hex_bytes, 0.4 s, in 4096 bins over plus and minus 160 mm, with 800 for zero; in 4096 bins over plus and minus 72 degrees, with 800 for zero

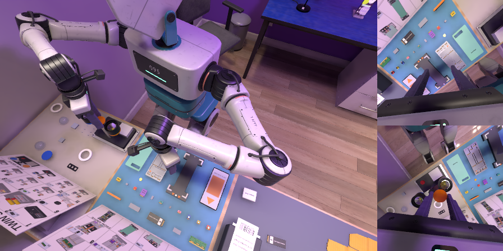R -333 608 367, -1 100 0, 40 1 -92, 44. L -69 679 226, 0 100 0, -52 0 85, 72. Base. Camera 826, 1 87 49, 100 -2 0

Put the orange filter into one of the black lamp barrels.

95E88E8CA800800800AEE800800800800800800704800800800
